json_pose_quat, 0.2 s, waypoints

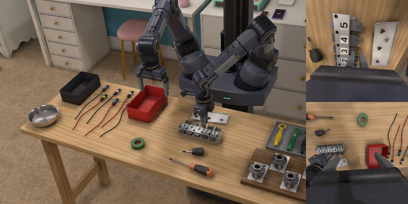R 533 -137 227, 0 0 -100, 0 -100 0, 110. L 457 57 51, 0 0 -100, -100 0 0, 13. Camera 1791 659 1248, -68 -44 -59, -47 88 -11
{"right": {"position": [0.533, -0.137, 0.227], "rotation": [0.000, -1.000, 0.000, 0.001], "gripper": 0.110}, "left": {"position": [0.457, 0.057, 0.051], "rotation": [0.000, -0.707, 0.707, 0.002], "gripper": 0.013}}

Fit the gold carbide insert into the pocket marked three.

{"left": {"rotation": [0.000, -0.708, 0.707, 0.002], "gripper": 0.009}}
